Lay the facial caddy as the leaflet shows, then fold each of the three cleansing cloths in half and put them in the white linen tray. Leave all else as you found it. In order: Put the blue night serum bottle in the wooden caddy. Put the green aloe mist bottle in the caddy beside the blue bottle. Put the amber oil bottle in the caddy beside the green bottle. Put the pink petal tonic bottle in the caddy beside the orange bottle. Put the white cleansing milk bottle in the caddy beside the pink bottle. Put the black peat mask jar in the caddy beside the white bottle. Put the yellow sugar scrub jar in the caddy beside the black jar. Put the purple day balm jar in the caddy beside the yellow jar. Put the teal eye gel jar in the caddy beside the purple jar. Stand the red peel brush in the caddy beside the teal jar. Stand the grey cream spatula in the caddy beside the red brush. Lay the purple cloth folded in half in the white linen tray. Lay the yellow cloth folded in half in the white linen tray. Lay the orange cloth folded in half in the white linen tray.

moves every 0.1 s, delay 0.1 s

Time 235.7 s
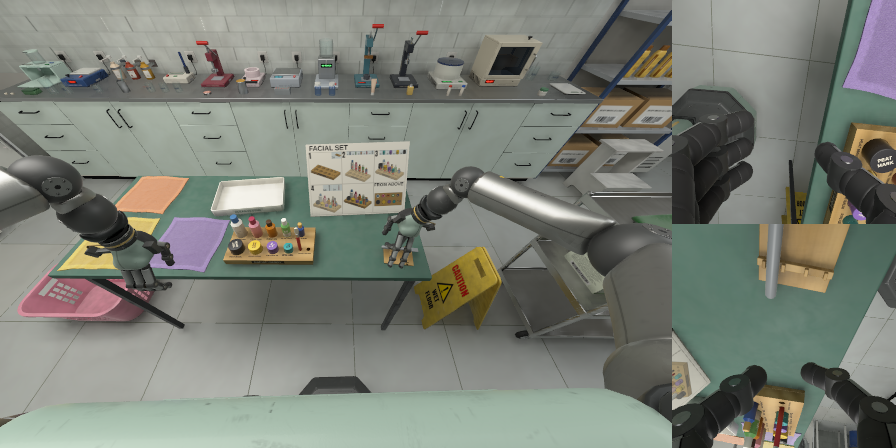C550 R546656364453588511506515401026t500477645i523602629m500521647r477602629e617575295 L385635322501600500498500600048t500534645i523468646m500468647r477468647e356548256

R527501504490510508500
R529506505492509507500
R530511506494506505500
R526515506497503503500
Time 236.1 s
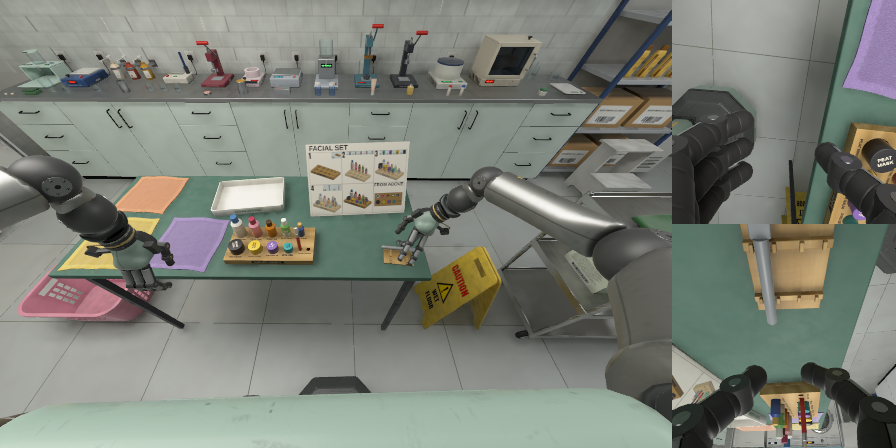C550 R558658366444583507490501400026t500477645i523602629m500521647r477602629e618575293 L385635322501600500498500600048t500534645i523468646m500468647r477468647e356548256

R520517505
R514516504
R509512502
R505507500
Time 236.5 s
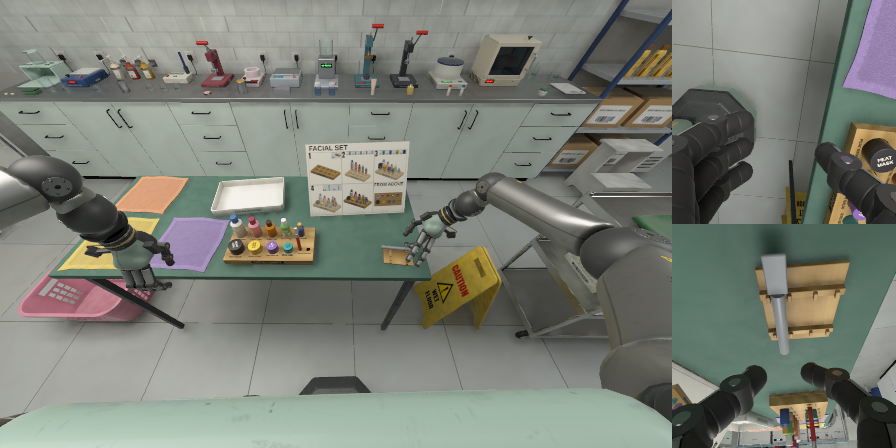C550 R565665369443582506489499401026t500477645i523602629m500521647r477602629e615577295 L385635322500600500498500600048t500534645i523468646m500468647r477468647e356548256

R502502499
hold
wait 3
R499499499
hold
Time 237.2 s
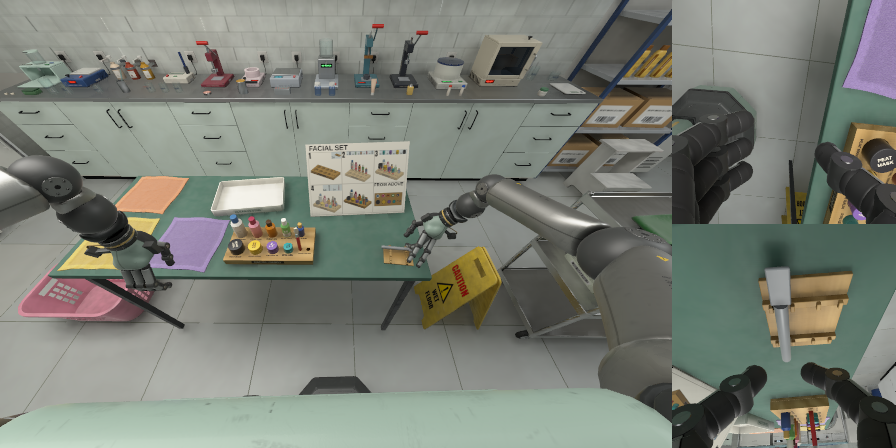C550 R566667369443582506489500401026t500477645i523602629m500521647r477602629e615578295 L385635322501600500498500600048t500534645i523468646m500468647r477468647e356548256

hold
hold
R499503499500500499500
R497508499500500498500
R495512499500500497500
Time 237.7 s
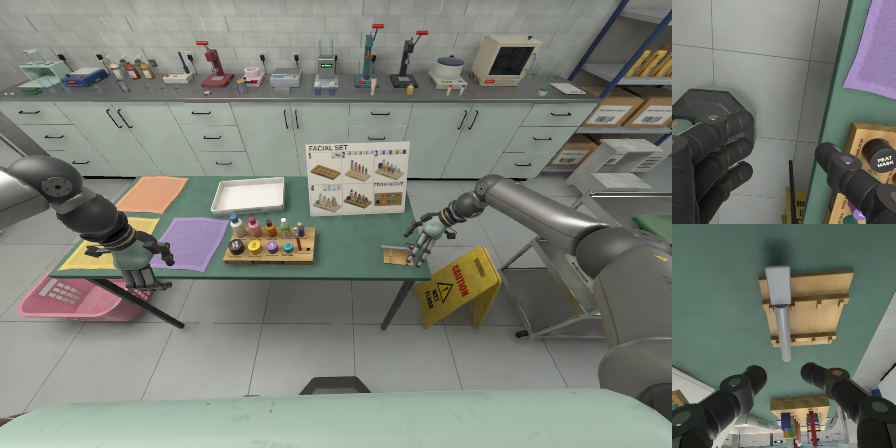C550 R566668369444583506489500401026t500477645i523602629m500521647r477602629e614578296 L385635322500600500498500600048t500534645i523468646m500468647r477468647e356548256

R495514499500500496500
R496515498500500496500
R496515498500500497500
R497514499
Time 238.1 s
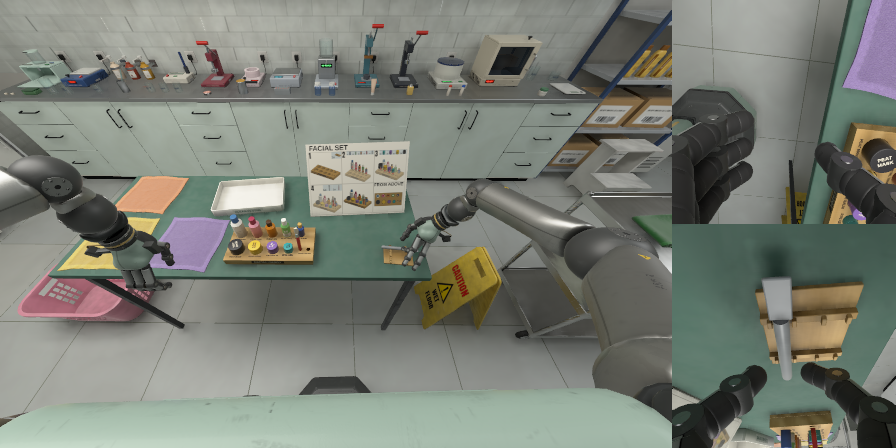C550 R564674369448585506489500401026t500477645i523602629m500521647r477602629e612580297 L385635322500600500498500600048t500534645i523468646m500468647r477468647e356548256

R498512499
R498509499
R500507499
hold
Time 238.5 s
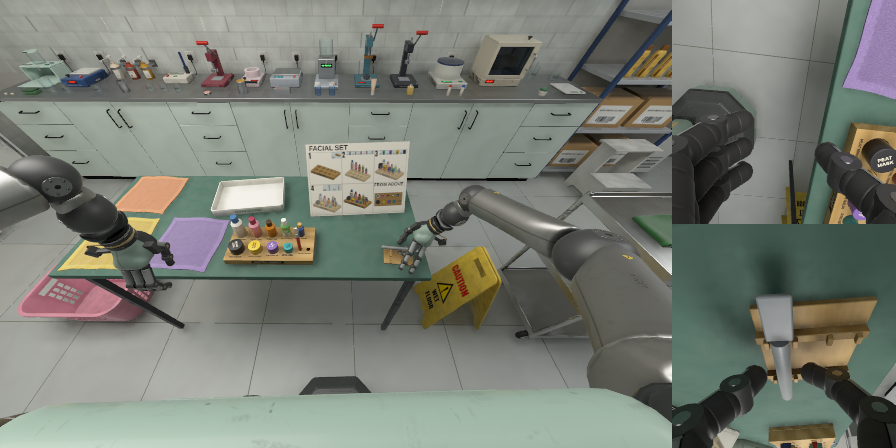C550 R563679369449586506489500401026t500477645i523602629m500521647r477602629e609583298 L385635322500600500498500600048t500534645i523468646m500468647r477468647e356548256

R500500499
Rt500501500m500498500
Rt500505500m500495500
Rt500508500
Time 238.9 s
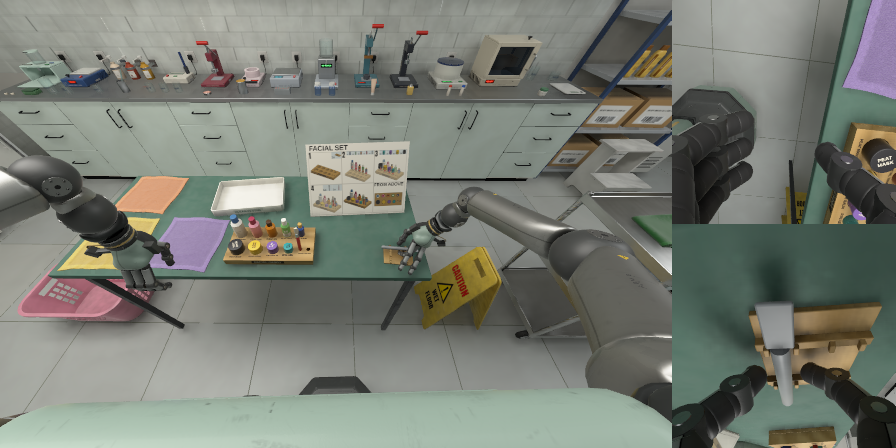C550 R563680369449586506489500401025t500478645i523602629m500520647r477602629e608583298 L385635322501600500498500600048t500534645i523468646m500468647r477468647e356548256

Rt500504500m500495500
Rt500504500m500495500
Rm500497500
Rt500504499i500499501m500495498r500499501
